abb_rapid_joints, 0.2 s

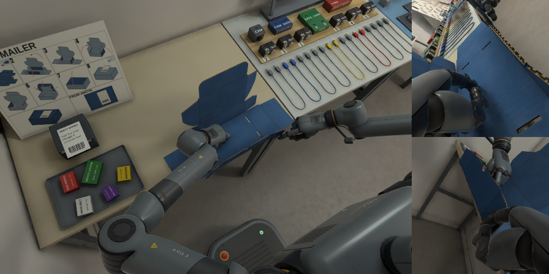R joints 17 95 -70 114 -3 21 53, 402 -263 855, 11 21 -97, 47 85 23, 0, tips 35 77 95, 30 110 120, 6 40 64, -13 38 59. L joints 63 56 -89 109 73 -23 -16, 524 31 859, 17 -6 -98, -15 99 -8, 0, tips 36 -77 94, 29 -109 121, 6 -40 64, -13 -38 60. Torso joints 701. Base. Camera 213 315 1791, 34 -26 -90, -49 -87 7
T_ROB_R: MoveAbsJ [17.5,94.7,-69.7,114.2,-2.8,20.9,52.9], vmax, fine, tool0;
T_ROB_R: g_MoveTo 0.0;
T_ROB_R: Set_thumb [35.0,77.3,94.8];
T_ROB_R: Set_index [29.6,110.3,120.2];
T_ROB_R: Set_middle [5.6,40.1,64.5];
T_ROB_R: Set_ring [-13.0,37.6,59.4];
T_ROB_L: MoveAbsJ [63.2,55.8,-89.4,108.5,72.6,-22.9,-15.6], vmax, fine, tool0;
T_ROB_L: g_MoveTo 0.0;
T_ROB_L: Set_thumb [35.5,-77.0,94.4];
T_ROB_L: Set_index [29.4,-109.4,121.1];
T_ROB_L: Set_middle [5.6,-40.2,64.2];
T_ROB_L: Set_ring [-13.0,-37.7,59.6];
Set_torso [701.0];
Set_base [0.0,0.0,0.0];

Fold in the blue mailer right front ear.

T_ROB_R: MoveAbsJ [27.2,90.5,-75.3,105.6,-10.0,27.2,60.9], vmax, fine, tool0;
T_ROB_R: Set_thumb [35.6,78.0,94.4];
T_ROB_R: Set_index [29.6,109.5,120.6];
T_ROB_R: Set_middle [5.6,40.1,64.4];
T_ROB_R: Set_ring [-12.8,37.6,59.5];
T_ROB_L: MoveAbsJ [63.3,53.9,-90.3,106.9,70.3,-25.4,-13.8], vmax, fine, tool0;
T_ROB_L: Set_thumb [35.2,-77.1,94.7];
T_ROB_L: Set_index [28.4,-98.6,123.6];
T_ROB_L: Set_middle [5.6,-40.2,64.1];
T_ROB_L: Set_ring [-12.8,-37.7,59.5];
Set_base [0.1,0.0,0.0];
